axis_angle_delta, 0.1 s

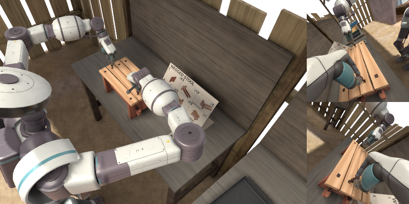R 618 159 257, 23 1 -97, 9 100 3, 0, tips 22 43 153, 25 70 155, 9 56 78. L 618 457 258, 0 -3 -100, -12 99 -3, 0, tips 22 -45 153, 24 -72 155, 9 -56 79. Base. Camera 123 -634 1323, 37 48 -79, 79 -62 0

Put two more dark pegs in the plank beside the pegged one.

right position: -0.1 0.0 -1.2; rotation: -0.59 -0.49 -0.64 0.6; thumb: 0.3 1.5 -0.4; index: 0.2 -1.6 -0.6; middle: 0.0 0.0 0.0
left position: 0.0 0.0 -1.2; rotation: -0.87 -0.45 -0.18 0.5; gripper: 0.0; thumb: 0.2 -1.6 -0.5; index: 0.2 1.6 -0.5; middle: 0.0 0.0 0.0
base: 0.0 0.0 0.0
